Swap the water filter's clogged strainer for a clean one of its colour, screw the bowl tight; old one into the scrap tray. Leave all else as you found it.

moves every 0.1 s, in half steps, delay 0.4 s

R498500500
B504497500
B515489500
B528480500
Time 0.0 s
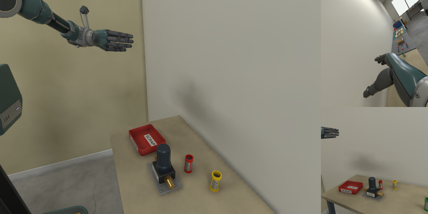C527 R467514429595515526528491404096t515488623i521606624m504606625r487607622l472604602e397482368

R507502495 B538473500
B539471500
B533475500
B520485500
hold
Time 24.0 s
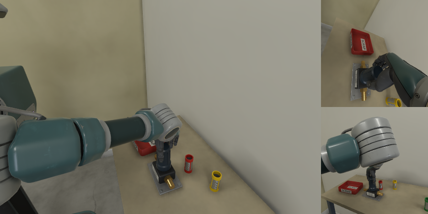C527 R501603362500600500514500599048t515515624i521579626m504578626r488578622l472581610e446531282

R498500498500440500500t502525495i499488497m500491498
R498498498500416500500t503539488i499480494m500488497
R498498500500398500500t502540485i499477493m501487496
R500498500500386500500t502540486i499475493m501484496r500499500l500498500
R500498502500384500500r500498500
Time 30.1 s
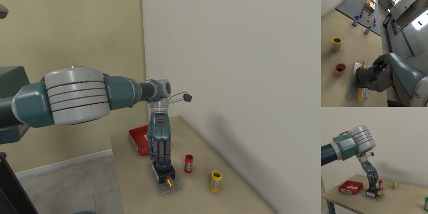C527 R502602362500600500482500402056t515511624i521582626m504582626r487582622l472585610e461532325

R494498499500612500500
R494498499498614500500e500516458
R494498499498614498500
R494500501498614498500
R494500501500614498500
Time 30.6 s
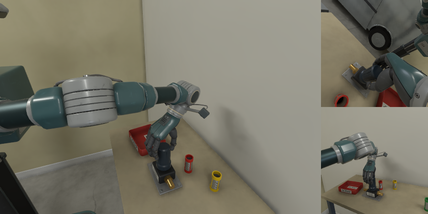C527 R502602362500600500408500461056t515511624i521582626m504582626r487582622l472585610e462538325

R494500501500614498500
R493498503500614498500
R493498505500612498500
R495498505500612498500
R495498505501602496500
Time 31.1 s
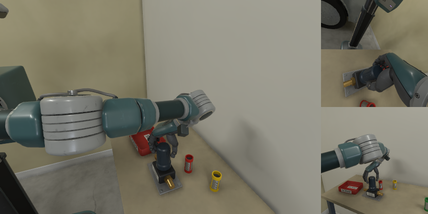C527 R501602362500600499417500556056t515511624i521582626m504582626r487582622l472585610e458537304

R495498503501584496500
R495498503502554498500e475490466
R495498503502526498500
hold
hold
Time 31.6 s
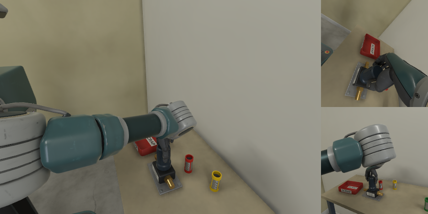C527 R501602362500600499495501600056t515511624i521582626m504582626r487582622l472585610e447530284

hold
hold
R498500502500498500500t500504500i500497500m500496500r500497500l500498500
Rt500505500i500495500m500495500r500495500l500497500
R498500502498498500500t500505500i500495500m500494500r500495500l500497499
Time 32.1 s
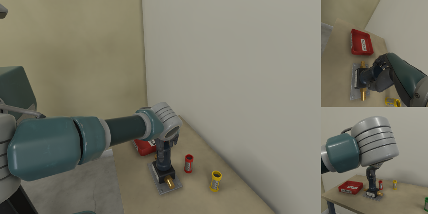C527 R501602362500600500513500599056t515511624i521582626m504582626r487582622l472585610e446530282

R496498501498496500500t500504500i500495500m500494500r500495500l500497499
R496498501500492500500t500504500i500494500m500494500r500495500l500496500
R498498502500482500500t500499500i500494500m500500499r500495500l500494500
R498498500500462500500t500508499i500496499m500497499r500494500l500492500
R498498500500440500500t501525494i499489497m500493497
R498500498500416500500t503539488i499481495m500488497
